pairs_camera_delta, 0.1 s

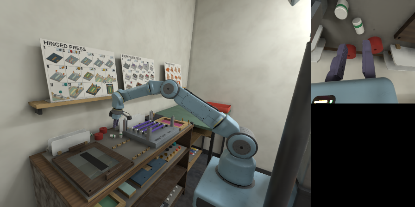R -265 144 903, -22 95 22, -10 21 -97, 28. Base. Camera 1254, 6 -98 -21

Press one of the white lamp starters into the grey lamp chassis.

position x=-4 y=+18 z=+4 rotation rx=+0.0 ry=+0.1 rz=+0.0
